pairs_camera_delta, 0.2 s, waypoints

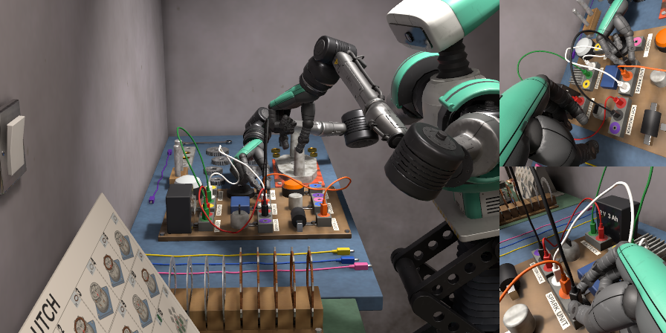R 29 45 1698, 39 83 -39, -76 5 -65, 2, tips 17 35 124, 16 60 125, 7 43 67, -10 42 59, -21 40 54. L 88 -45 1477, -4 97 23, 71 19 -68, 11, tips 15 -28 125, 15 -66 125, 6 -43 74, -10 -40 66, -21 -39 60. Base. Camera 591, -2 -96 -29

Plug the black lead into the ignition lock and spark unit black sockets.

R: position x=+0 y=-3 z=-2 rotation rx=+4.6 ry=+0.2 rz=+1.6 grip=+11 thumb thumb_x=-2 thumb_y=-7 thumb_z=+1 index index_x=-1 index_y=+5 index_z=+1 middle middle_x=-1 middle_y=+1 middle_z=+6 ring ring_x=+0 ring_y=-1 ring_z=+2 little little_x=+0 little_y=-1 little_z=+4 | L: position x=+0 y=+0 z=+0 grip=+1 thumb thumb_x=+0 thumb_y=+0 thumb_z=+0 index index_x=+0 index_y=+0 index_z=+0 middle middle_x=+0 middle_y=+0 middle_z=+0 ring ring_x=+0 ring_y=+0 ring_z=+0 little little_x=+0 little_y=+0 little_z=+0 | base forward=+0 left=+0 turn_left=+0.0
